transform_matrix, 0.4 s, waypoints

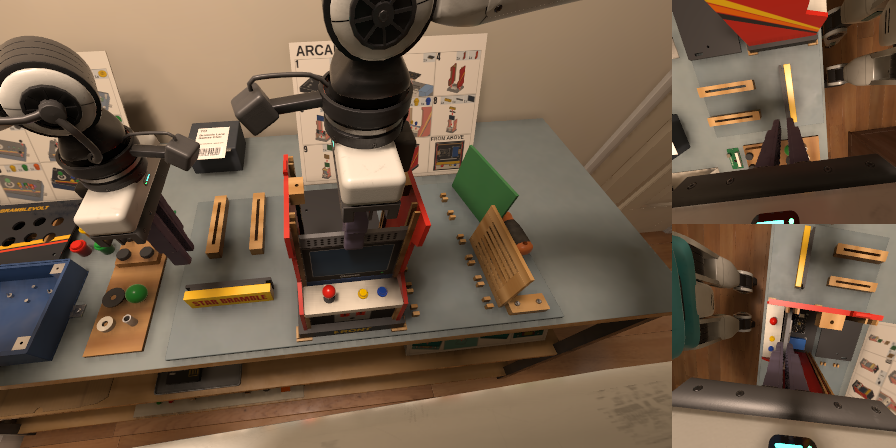R 352 -61 225, 0 0 -100, 100 -4 0, 5. L 407 188 153, 0 0 -100, -100 3 0, 12. Base. Head -8 54. Camera 142 -10 546, 58 -8 -81, -14 -99 0
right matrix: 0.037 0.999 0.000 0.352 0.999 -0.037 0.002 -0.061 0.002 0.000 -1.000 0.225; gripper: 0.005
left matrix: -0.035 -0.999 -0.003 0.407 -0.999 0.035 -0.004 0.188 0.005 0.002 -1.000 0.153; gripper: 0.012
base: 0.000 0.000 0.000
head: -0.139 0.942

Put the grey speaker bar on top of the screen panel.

right matrix: 0.037 0.999 0.000 0.352 0.999 -0.037 0.002 -0.061 0.002 -0.001 -1.000 0.224; gripper: 0.020
left matrix: -0.035 -0.999 -0.003 0.407 -0.999 0.035 -0.004 0.188 0.005 0.003 -1.000 0.153
